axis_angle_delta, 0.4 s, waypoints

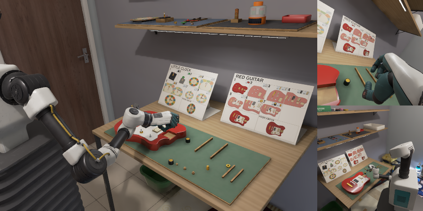R 463 -498 918, 44 -34 -83, 42 -74 52, 14, tips 17 26 106, 17 67 107, 6 44 74, -10 41 66, -22 39 59. Base. Camera -480 -915 1504, 81 42 -41, 43 -90 -8

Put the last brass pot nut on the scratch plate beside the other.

position: -0.1 -0.1 0.0; gripper: 1.5; thumb: 0.0 0.0 0.0; index: -0.1 0.0 0.0; middle: 0.0 0.0 0.0; ring: 0.0 0.0 -0.1; little: 0.0 0.0 0.0
base: -1.7 -4.3 0.1
